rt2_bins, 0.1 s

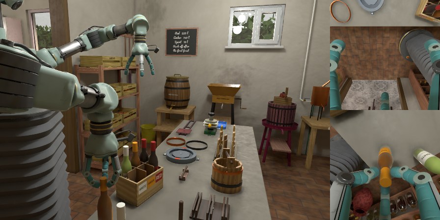R 378 -272 195, 0 0 -100, -9 -100 0, 23, tips 0 -20 146, 17 10 146, -16 10 146. L 540 285 474, 0 0 -100, 0 -100 0, 142, tips 0 82 147, 71 -41 147, -71 -41 147. Base. Camera 428 -874 536, 20 96 -22, 98 -20 2

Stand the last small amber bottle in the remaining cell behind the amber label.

0 128 128 128 128 128 128 255 128 136 124 118 122 122 137 122 122 128 128 128 128 128 128 0 128 128 128 128 128 128 128 128 128 128 128 128
